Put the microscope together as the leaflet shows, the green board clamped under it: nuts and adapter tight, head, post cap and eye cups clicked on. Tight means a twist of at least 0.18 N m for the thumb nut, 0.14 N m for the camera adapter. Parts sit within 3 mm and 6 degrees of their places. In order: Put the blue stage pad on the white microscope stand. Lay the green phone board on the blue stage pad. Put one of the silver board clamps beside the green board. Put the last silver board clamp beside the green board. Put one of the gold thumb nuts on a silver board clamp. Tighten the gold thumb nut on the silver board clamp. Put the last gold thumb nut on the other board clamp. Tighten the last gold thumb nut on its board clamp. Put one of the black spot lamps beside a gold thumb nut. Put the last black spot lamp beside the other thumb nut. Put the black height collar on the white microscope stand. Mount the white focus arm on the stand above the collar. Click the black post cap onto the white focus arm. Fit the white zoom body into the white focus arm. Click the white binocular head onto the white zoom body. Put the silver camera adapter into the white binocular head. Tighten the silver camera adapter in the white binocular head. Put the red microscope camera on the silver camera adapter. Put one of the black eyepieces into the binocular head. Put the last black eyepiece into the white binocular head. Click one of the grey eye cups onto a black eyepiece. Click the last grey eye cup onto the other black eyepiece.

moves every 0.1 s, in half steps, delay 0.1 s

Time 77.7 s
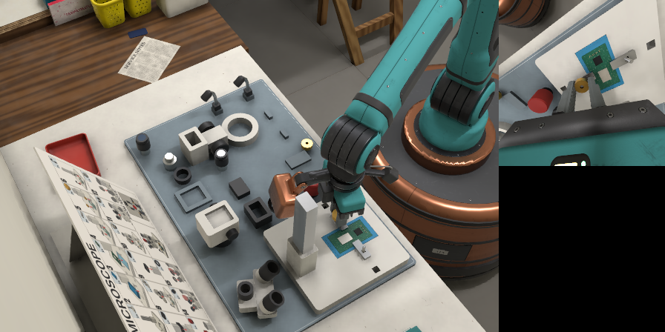C553 R541788429501600500521500402023

R501498504500604500500
R500498502500610500500
R500498502500610500500
R500498502500610500500
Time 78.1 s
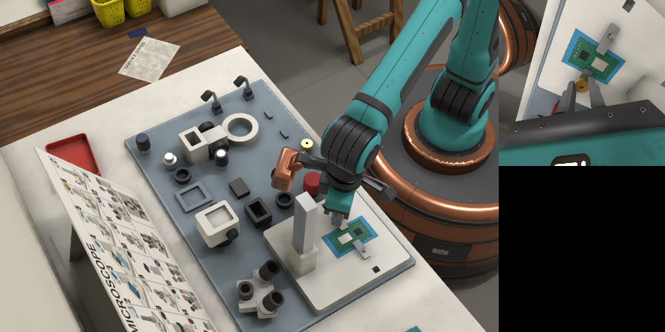C553 R541788429500600500463500407023

R500500502500610500500
R500500502500610500500
R501500504500610500500
R501498504500610500500
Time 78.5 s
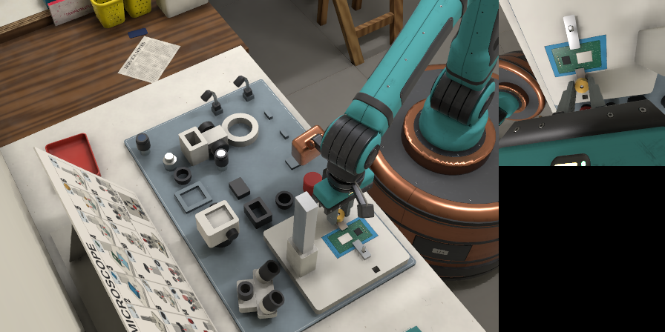C553 R541788428500600499413500450023

R501498504500600500500
R500498502500582500500
R500498502500556500500
hold
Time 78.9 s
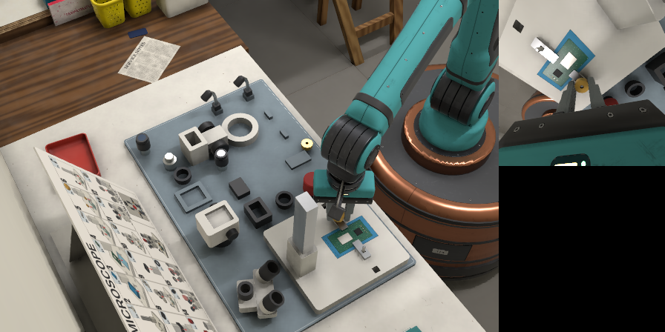C553 R541788428500600499400500510023

R500498502500510500514
R500498502500502500510
hold
hold
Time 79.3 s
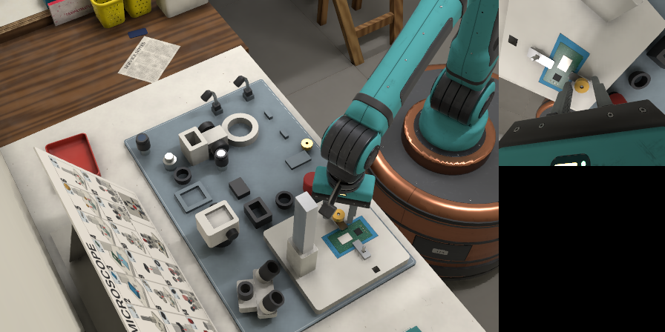C553 R541788428500600500403500523037

R502496504500484500500
R502496504500460500500
R502496504500430500500
R500498502500410500500
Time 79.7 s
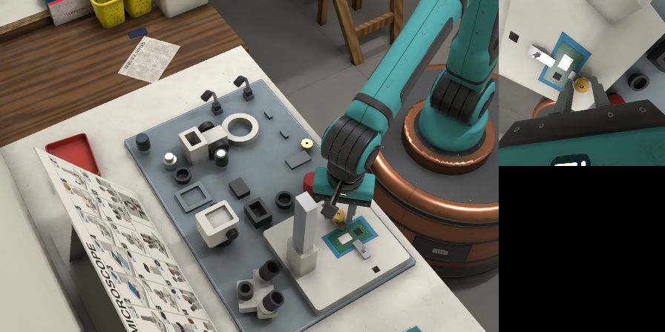C553 R541788428500600500401500514033

R500498502500396500500
R500496502500392500500
R500496502500390500500
R500496502500390500500
